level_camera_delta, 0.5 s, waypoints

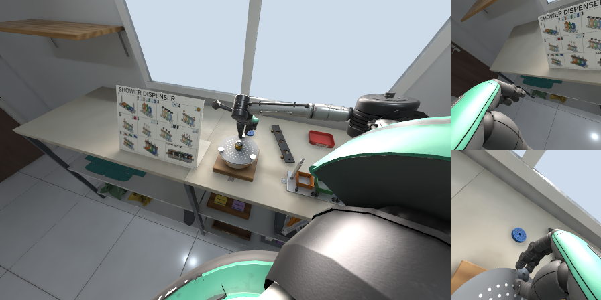R 86 445 525, 0 100 1, 44 -1 90, 13, tips 16 31 124, 24 57 125, 6 60 125, -9 40 59, -21 40 54. L -361 164 127, 0 100 0, 53 0 -85, 96, tips 15 12 123, 21 -106 124, 4 -106 125, -13 -107 122, -28 -104 102. Base. Head -32 45. Camera 556, 1 72 69, 100 -2 0

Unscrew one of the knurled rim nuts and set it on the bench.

R502500498499384500487t500517495i498491496m500493497r499501498l500501498 L500500500500500500500 B499500500
